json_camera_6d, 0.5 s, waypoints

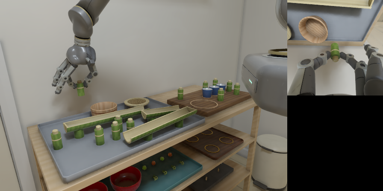R -275 -52 831, -22 83 51, -80 14 -58, 24, tips 0 -25 175, 30 97 175, 0 23 177, -30 95 176. Base. Camera 355, -4 -96 -29
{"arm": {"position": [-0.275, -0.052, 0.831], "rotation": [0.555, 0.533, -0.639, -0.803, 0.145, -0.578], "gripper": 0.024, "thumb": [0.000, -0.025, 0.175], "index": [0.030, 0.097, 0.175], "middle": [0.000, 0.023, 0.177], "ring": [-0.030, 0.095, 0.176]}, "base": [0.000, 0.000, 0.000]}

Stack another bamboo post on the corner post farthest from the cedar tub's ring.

{"arm": {"position": [-0.163, -0.073, 0.887], "rotation": [0.555, 0.529, -0.642, -0.805, 0.147, -0.575], "gripper": 0.010, "thumb": [0.000, -0.014, 0.172], "index": [0.030, 0.095, 0.176], "middle": [0.000, 0.007, 0.172], "ring": [-0.030, 0.095, 0.176]}, "base": [0.000, 0.000, 0.000]}
